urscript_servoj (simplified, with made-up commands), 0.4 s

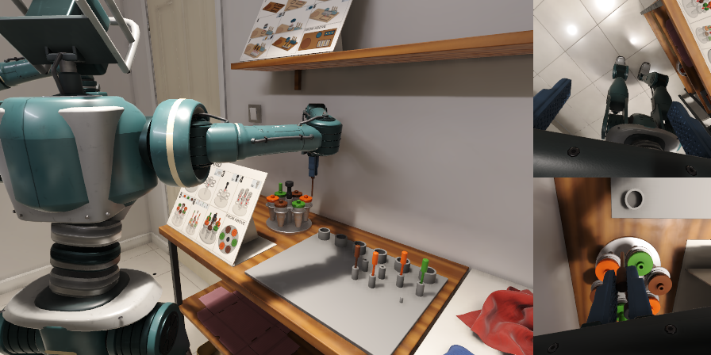R joints 87 67 -80 70 -93 97 -59, 487 -509 228, 0 1 -100, -88 47 1, 12. L joints 124 49 -87 123 125 -102 78, 309 170 389, 0 0 -100, 0 -100 0, 110. Torso joints 470. Base. Camera -552 -432 511, 96 8 -28, 8 -100 -1
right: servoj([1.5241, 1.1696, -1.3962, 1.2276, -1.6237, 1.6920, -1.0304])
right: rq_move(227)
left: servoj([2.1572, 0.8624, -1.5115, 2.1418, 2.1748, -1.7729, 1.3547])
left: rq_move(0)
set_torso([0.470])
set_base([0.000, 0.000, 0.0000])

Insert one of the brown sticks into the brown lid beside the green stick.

right: servoj([1.5927, 0.8026, -1.3965, 0.7927, -1.6943, 1.7234, -0.8669])
right: rq_move(255)
